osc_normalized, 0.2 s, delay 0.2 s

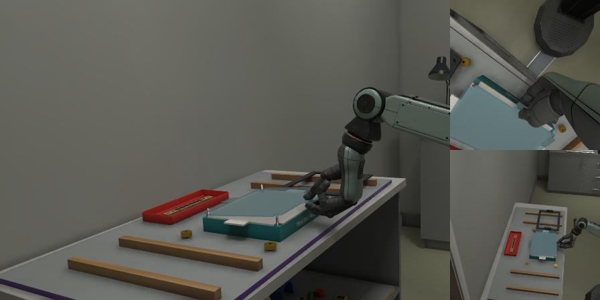R 518 -270 73, 85 -26 -45, -41 21 -89, 0, tips 18 48 148, 30 63 150, 8 65 149, -13 39 81. Base. Camera 451 880 370, 22 -96 -15, -97 -22 -6

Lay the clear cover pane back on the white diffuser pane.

[-0.005, 0.000, -0.040, 0.000, 0.000, 0.000, 0.99, 0.000, 0.000, 0.000, 0.000, 0.000, 0.000, 0.000, 0.000, 0.000, 0.000, 0.000, 0.000, 0.000, 0.000, 0.000]
